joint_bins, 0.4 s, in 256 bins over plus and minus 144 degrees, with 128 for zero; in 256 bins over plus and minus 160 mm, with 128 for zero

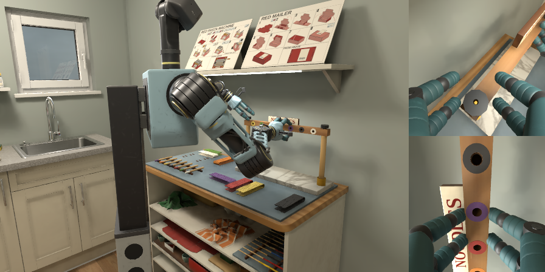R joints 41 -4 -65 75 -46 -34 -101, 600 184 1146, 86 50 1, 1 0 -100, 21, tips 18 -18 131, 19 19 131, -19 19 131, -19 -18 130. L joints -23 74 33 111 91 -56 75, 516 398 1184, 68 -32 -66, -42 -91 0, 41, tips 19 29 131, 19 -28 131, -19 -29 131, -19 28 131. Torso joints 840. Base. Camera -85 -911 1368, 25 95 -20, 96 -26 -2

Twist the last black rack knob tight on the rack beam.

128 128 128 128 128 128 128 14 128 128 128 128 128 128 128 128 128 128 128 128 129 140 120 137 100 119 180 47 128 118 129 128 134 128 128 135 128 128 118 128 128 128 128 128
